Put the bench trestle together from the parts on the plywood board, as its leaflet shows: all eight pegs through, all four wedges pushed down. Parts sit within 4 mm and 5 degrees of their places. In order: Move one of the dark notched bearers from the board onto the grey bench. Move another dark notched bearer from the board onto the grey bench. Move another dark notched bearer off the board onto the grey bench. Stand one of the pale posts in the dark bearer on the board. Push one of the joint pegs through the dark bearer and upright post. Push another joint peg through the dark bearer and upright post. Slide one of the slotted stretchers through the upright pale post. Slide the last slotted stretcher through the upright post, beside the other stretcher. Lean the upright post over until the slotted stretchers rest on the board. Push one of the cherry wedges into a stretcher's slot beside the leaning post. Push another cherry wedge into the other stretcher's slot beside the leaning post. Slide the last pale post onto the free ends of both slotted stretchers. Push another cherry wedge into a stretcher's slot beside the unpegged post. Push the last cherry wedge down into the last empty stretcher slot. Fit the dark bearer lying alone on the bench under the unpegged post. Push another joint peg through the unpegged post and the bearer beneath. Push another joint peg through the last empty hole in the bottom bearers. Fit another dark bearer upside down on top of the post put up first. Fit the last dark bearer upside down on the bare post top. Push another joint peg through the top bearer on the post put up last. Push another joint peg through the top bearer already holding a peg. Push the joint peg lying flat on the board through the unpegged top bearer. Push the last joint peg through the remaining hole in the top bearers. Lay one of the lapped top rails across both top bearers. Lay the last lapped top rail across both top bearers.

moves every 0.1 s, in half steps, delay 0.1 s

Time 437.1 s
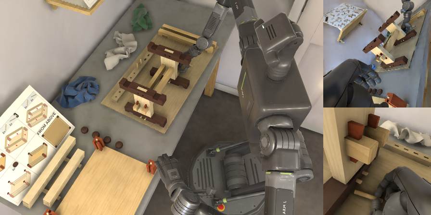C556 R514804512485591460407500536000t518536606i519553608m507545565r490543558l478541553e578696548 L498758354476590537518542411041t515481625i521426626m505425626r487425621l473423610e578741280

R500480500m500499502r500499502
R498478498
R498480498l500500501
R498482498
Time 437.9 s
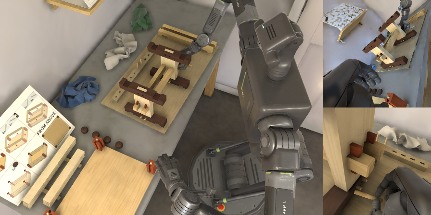C556 R514797512485591460407500536000t518536606i519553608m507543567r490542560l478540555e578689546 L498758354476590537518542411041t515481625i521426626m505425626r487425621l473423610e578741280

R498496500
hold
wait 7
L499490512
L498478530
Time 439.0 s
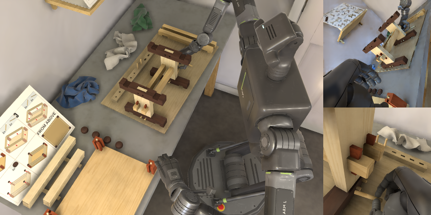C556 R514797512485591460407500536000t518536606i519553608m507543567r490542560l478540555e578688546 L498758354476590537518542411041t515481625i521426626m505425626r487425621l473423610e577741281

L498458556
L499444576
R498500500 L500434586
L498434586
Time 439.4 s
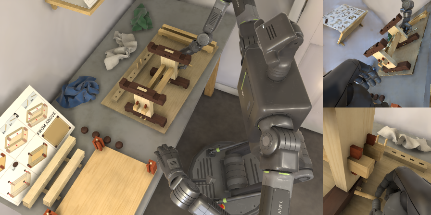C556 R514797512485591461407500536000t518536606i519553608m507543567r490542560l478540555e578688546 L498749365476590537518542411041t515481625i521426626m505425626r487425621l473423610e567743284

L499448568500498500500
L499466546
L499482522
hold
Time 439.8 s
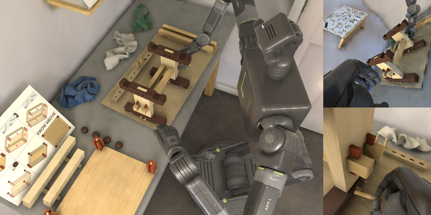C556 R513797512485591460407500536000t518536606i519553608m507543567r490542560l478540555e578688546 L497740378476590536519541411041t515481625i521426626m505425626r487425621l473423610e556744288

hold
hold
L500500498
hold
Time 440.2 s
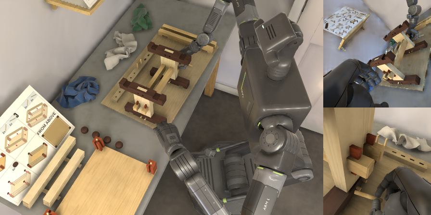C556 R514797512485591460407500536000t518536606i519553608m507543567r490542560l478540555e578688546 L497740378476590537519542411041t515481625i521426626m505425626r487425621l473423610e556744288

L498502496
L498502494
hold
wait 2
R508488505502502500500
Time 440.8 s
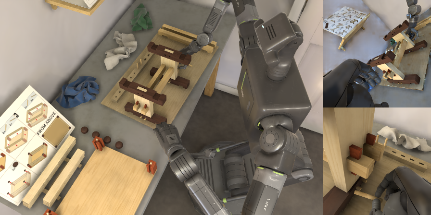C556 R514797512485591460407500536000t518536606i519553608m507543567r490542560l478540555e578688546 L497740378476590537519542411041t515481625i521426626m505425626r487425621l473423610e556744288

R521476517502504500500
R538454529502508500500
R549436541502512498500
R551414547502516498500
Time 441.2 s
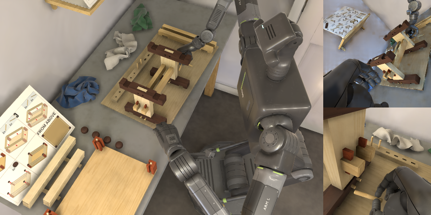C556 R520789518483591463409500541000t518536606i519553608m507543567r490542560l478540555e583678542 L497740378476590537519542411041t515481625i521426626m505425626r487425621l473423610e556744288

R543400545502516498500
R518388533502516498500t500503499i501497498m500500501
R491384521502512498500i501496498m500501500
R460386503502508500500t500504499m500501499r500500499l501500499
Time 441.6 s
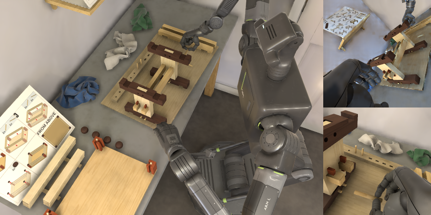C556 R524768525480592466414500550000t517536606i519553608m507544567r490542560l478540555e597660530 L497740378475590537519542411041t515481625i521426626m505425626r487425621l473423610e556744288

R441396490502506500500m500501498l501501498
R430420479t501505498i501495497m500500498r500501498
R430446473m500500498r500501498l500501498
R444476474498500500500
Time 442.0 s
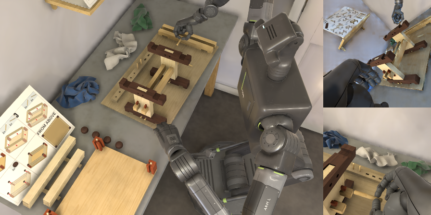C556 R512752522479592468415500553000t518536606i520553608m507544565r490542558l478541552e593650520 L497740377475590537519542411041t515481625i521426626m505425626r487425621l473423610e556744288

R462498479t500504498
R481510487i500496497
R491512493t500502499i500497498m500500501r500500501l501499501
R498508496m500500502r500499502l501499502
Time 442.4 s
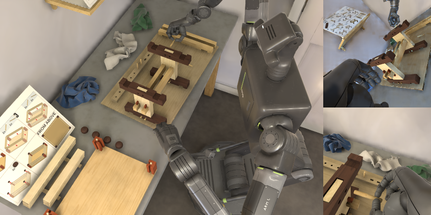C556 R507752519480592467415500553000t518536606i519553608m507544564r490542557l478541552e587648518 L497740378476590537519542411041t515481625i521426626m505425626r487425621l473423610e556744288

Rm500500503
Rr500499502l500500502
hold
hold
R498500498
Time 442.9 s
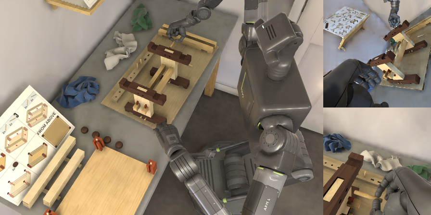C556 R507753518479592467415500553000t518536606i519553608m507544567r490541560l478541555e585648518 L497740378476590537519542411041t515481625i521426626m505425626r487425621l473423610e556744288

R496502494498500500500
R493504490498500502500
R493504486496498502500
R495502488
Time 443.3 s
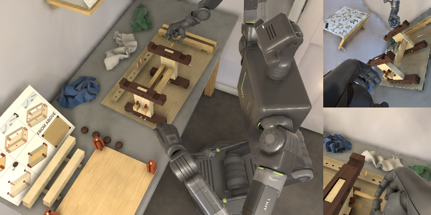C556 R506754517478591465415500552000t518536606i519553608m507544567r490541560l478541555e583648519 L497740378476590537519542411041t515481625i521426626m505425626r487425621l473423610e556744288

R495502490
R498500494498500502500
hold
hold
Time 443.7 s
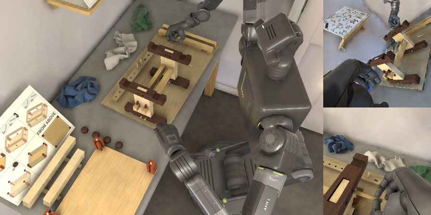C556 R506754515478591464415500552000t518536606i519553608m507544567r490541560l478541555e583649519 L497740378476590537519542411041t515481625i521426626m505425626r487425621l473423610e556744288

R500500500
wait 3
R498498498
hold
R498498496
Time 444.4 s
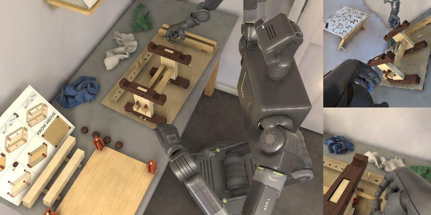C556 R506754515478591464415500552000t518536606i519553608m507544567r490541560l478541555e583649519 L497740378476590537519542411041t515481625i521426626m505425626r487425621l473423610e556744288

R498500496
R498500496
R498500496
R498498496
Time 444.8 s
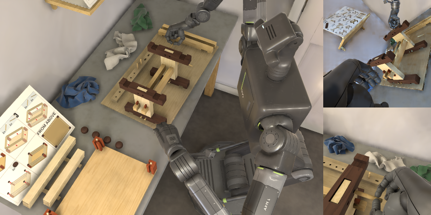C556 R505754515478591464415500552000t518536606i519553608m507544567r490541560l478541555e582649519 L497740378476590537519542411041t515481625i521426626m505425626r487425621l473423610e556744288

R498498496
R498498496
R498498496
R498498496
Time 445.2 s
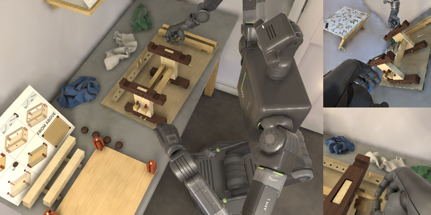C556 R505754514478591464414500552000t518536606i519553608m507544567r490541560l478541555e581648518 L497740378476590537519542411041t515481625i521426626m505425626r487425621l473423610e556744288

R498500496
R498500498
hold
hold
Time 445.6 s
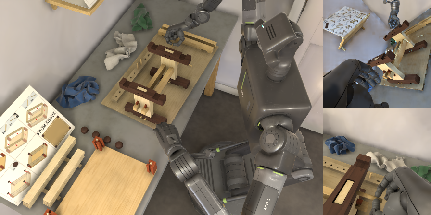C556 R505754514478591464414500552000t518536606i519553608m507544567r490541560l478541555e580648518 L497740378476590537519542411041t515481625i521426626m505425626r487425621l473423610e556744288

R498498498
R498498494
R495498492
R495500490
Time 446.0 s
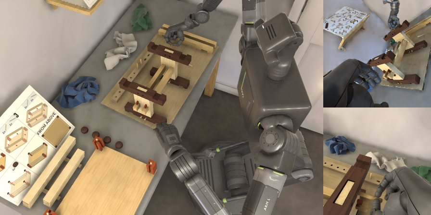C556 R504754513478591464415500552000t518536606i519553608m507544567r490541560l478541555e579648517 L497740378476590537519542411041t515481625i521426626m505425626r487425621l473423610e556744288

R493500488
R493500488
R493498488e494498496
R493498488e496500498
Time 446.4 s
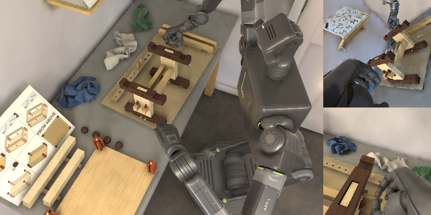C556 R503754511478591464415500552000t518536606i519553608m507544567r490541560l478541555e577647516 L497740378476590537519542411041t515481625i521426626m505425626r487425621l473423610e556744288

R495498488e496500500
R495498490e494500498
R493498488e496500500
R493500488e494502498
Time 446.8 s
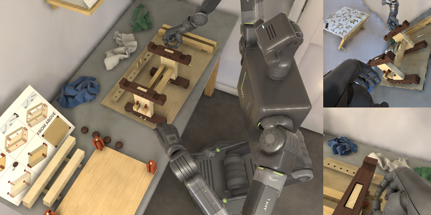C556 R502754509478591464415500552000t518536606i519553608m507544567r490541560l478541555e576647516 L497740378475590537519542411041t515481625i521426626m505425626r487425621l473423610e556744288

R493500488e494500500
R493498490e496500500
R493498490e496500500
R495500490e496500498
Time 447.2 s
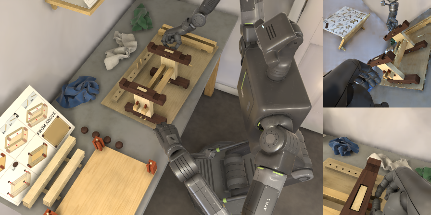C556 R501754507478591464415500552000t518536606i519553608m507544567r490541560l478541555e575647515 L497740378476590537519542411041t515481625i521426626m505425626r487425621l473423610e556744288

Re498500498
R498498496
hold
hold
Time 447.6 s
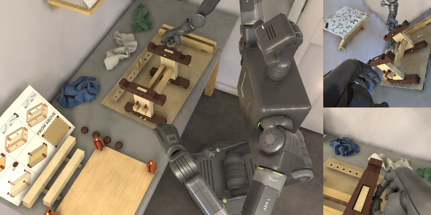C556 R501754506478591464414500552000t518536606i519553608m507544567r490541560l478541555e575647515 L497740377476590537519542411041t515481625i521426626m505425626r487425621l473423610e556744288

hold
hold
Rt500501499i500499499
Rt501500500i500499500
Rt500499500i500501500
